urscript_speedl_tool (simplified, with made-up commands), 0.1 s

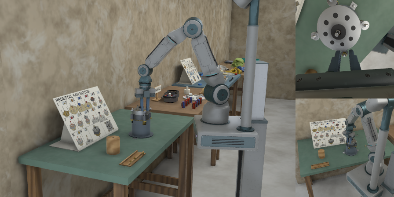R -12 460 1885, -1 100 0, 97 0 26, 20. Base. Camera 1450, 0 21 98, 100 -1 0

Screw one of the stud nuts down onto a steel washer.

speedl(in_tool([-0.004, -0.004, -0.002, -0.01, 0.03, -2.02]), a=5)
rq_move(210)
set_base([0.000, 0.000, 0.00])
